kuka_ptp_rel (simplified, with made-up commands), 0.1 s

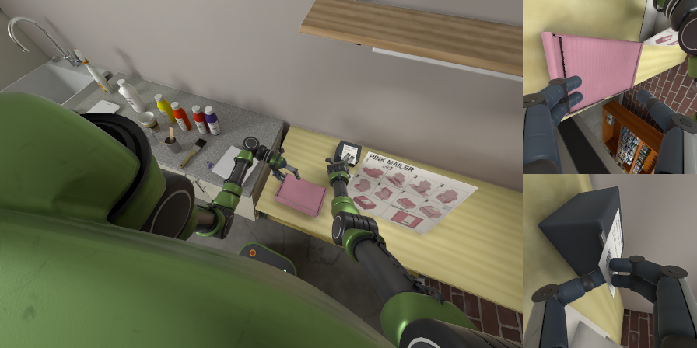R joints -13 30 37 -27 -39 47, 781 -164 74, 92 -29 -26, 24 -8 97, 0, tips 0 -8 128, 12 8 130, -12 8 131. L joints 8 5 87 82 -97 91, 493 78 152, 1 -67 -74, 2 -74 67, 72, tips 0 45 145, 12 -44 146, -12 -44 147. Torso joints 780. Base. Camera 92 29 916, 41 21 -89, 44 -90 0

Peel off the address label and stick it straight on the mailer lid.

R: PTP_REL {A1 -0.01, A2 -0.30, A3 0.90, A4 0.32, A5 -0.54, A6 -0.41}
L: GRIP(71.8)
